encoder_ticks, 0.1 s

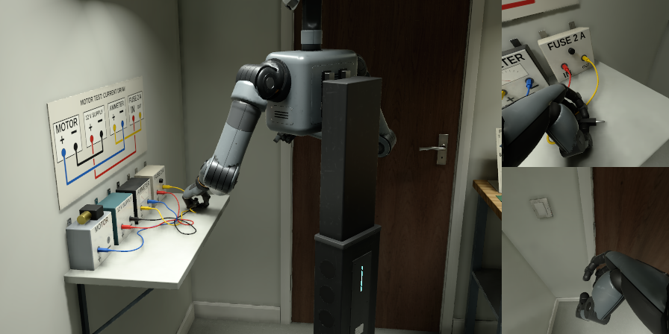R joints -22 22 -14 131 -16 -69 106, 472 -300 1114, 56 33 -76, 36 -92 -13, 11, tips 17 27 108, 26 66 109, 6 44 75, -13 41 67. L joints 0 31 -47 98 -15 -51 98, 489 125 925, 13 -36 -92, -89 -46 5, 0, tips 16 -32 107, 25 -54 109, 6 -44 70, -13 -40 62. Torso joints 899. Base. Camera -1014 1316 1611, 69 -67 -27, -70 -71 -1
1800,2304,1888,3535,1870,1262,3259,11,17,27,108,26,66,109,6,44,75,-13,41,67,2045,2404,1512,3164,1882,1472,3168,0,16,-32,107,25,-54,109,6,-44,70,-13,-40,62,899,0,0,2048

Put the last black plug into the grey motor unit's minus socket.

1800,2304,1888,3535,1870,1262,3259,11,17,27,108,25,66,109,6,43,75,-13,40,66,2051,2424,1509,3202,1900,1446,3166,0,18,-41,104,24,-46,104,6,-44,67,-13,-40,59,899,0,0,2048
